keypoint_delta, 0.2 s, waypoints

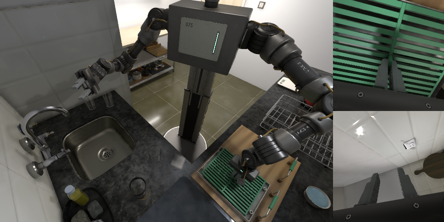R -336 381 466, 3 -18 -98, 23 96 -16, 36. L 351 729 283, -2 100 3, -67 -4 74, 5. Base. Camera 1637, 2 72 70, 100 -3 0

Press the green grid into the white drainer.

R500500501 L502500498504501496497500504 B500500500
